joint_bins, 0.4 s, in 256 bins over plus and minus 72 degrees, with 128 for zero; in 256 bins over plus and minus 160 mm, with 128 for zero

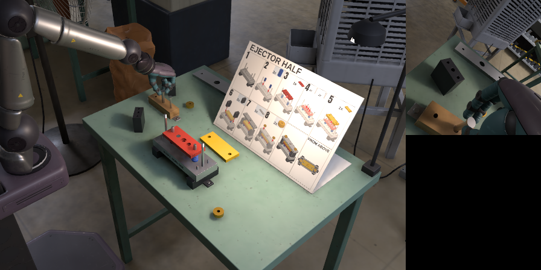R joints 24 12 18 112 5 17 -12, 546 -35 80, 5 0 -100, 100 1 5, 9, tips 15 33 124, 24 56 125, 6 58 125, -10 40 61, -21 40 55. Torso joints 555. Base. Camera -164 -1069 918, 50 58 -64, 76 -65 0

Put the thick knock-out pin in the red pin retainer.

130 121 128 121 130 142 127 0 128 128 128 128 128 128 128 128 128 128 128 128 128 128 128 128 128 128 128
